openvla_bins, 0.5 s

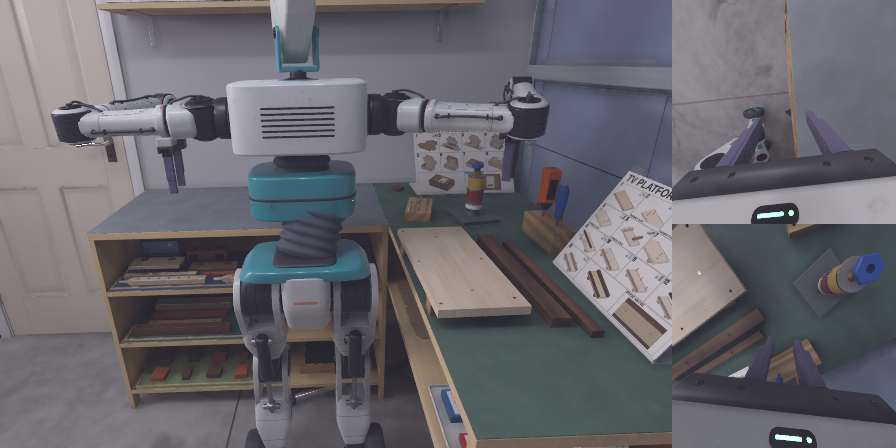R 534 -150 1292, 2 93 37, 63 -30 72, 36. L -518 -125 1368, 2 93 36, -7 -36 93, 81. Base. Camera 542, -2 -93 -36

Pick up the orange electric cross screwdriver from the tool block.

163 93 113 129 194 154 99 128 128 128 128 128 128 160 128 128 128
